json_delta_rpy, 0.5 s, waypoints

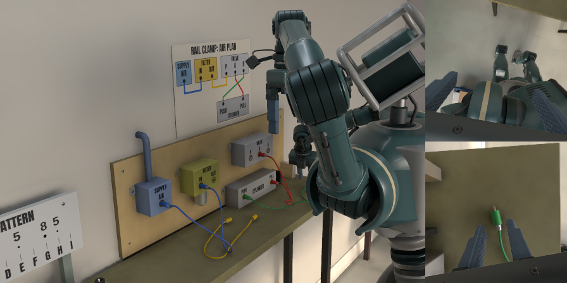R 512 -473 58, 7 -34 -94, -98 -19 0, 31. L 199 208 456, 0 0 -100, 0 -100 0, 110. Base. Camera -281 1034 677, 62 -73 -27, -77 -64 -3

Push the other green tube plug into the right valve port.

{"right": {"position": {"x": 2.3, "y": -10.8, "z": -45.2}, "rotation": {"roll": 0.0, "pitch": 0.1, "yaw": -0.4}}, "left": {"position": {"x": 0.1, "y": 0.1, "z": -0.3}}, "base": {"forward": 0.2, "left": 0.0, "turn_left": 0.0}}
